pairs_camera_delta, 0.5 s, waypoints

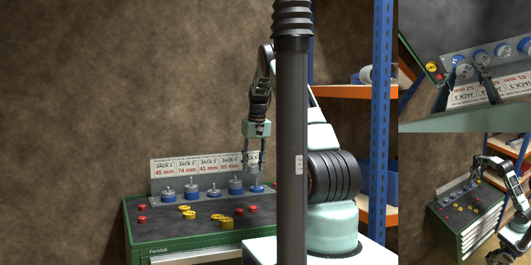R 206 126 1425, -3 95 32, -96 6 -26, 49. Base. Camera 440, -3 -99 -13

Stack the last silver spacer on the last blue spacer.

position x=+20 y=+3 z=+23 rotation rx=+0.7 ry=+0.8 rz=+0.3 grip=-11 | base forward=+0 left=+0 turn_left=+0.0
